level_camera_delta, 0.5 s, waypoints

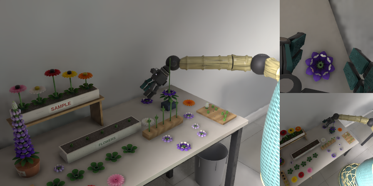R 19 795 1603, -69 71 -15, -21 1 98, 84. Camera 863, -1 45 89, 100 2 0

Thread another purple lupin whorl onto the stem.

R498541499500504500500
